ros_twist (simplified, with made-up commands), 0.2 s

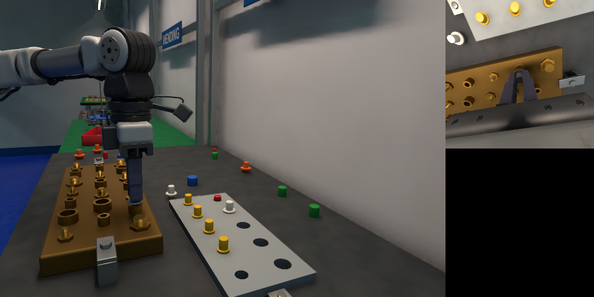R 697 19 70, 1 -1 -100, -4 -100 1, 12. Base. Camera 623 -459 256, 43 87 -23, 90 -44 3

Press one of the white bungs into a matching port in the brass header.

twist: {linear: {x: 0.002, y: 0.000, z: -0.026}, angular: {x: 0.00, y: 0.00, z: 0.00}}
gripper: {position: 0.000}
cmd_vel: {linear: {x: 0.000, y: 0.000}, angular: {z: 0.00}}
